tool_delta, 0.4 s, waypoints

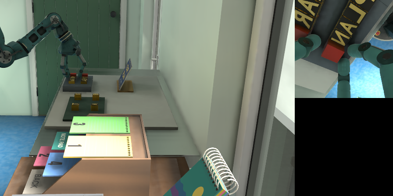R -329 459 1620, -1 100 -2, -100 -2 -10, 33, tips 0 -45 152, 13 8 152, -13 7 152. Camera 517, 2 33 95, 100 -5 0

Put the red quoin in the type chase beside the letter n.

R500497500500500500491t500508502i499499501m500499500
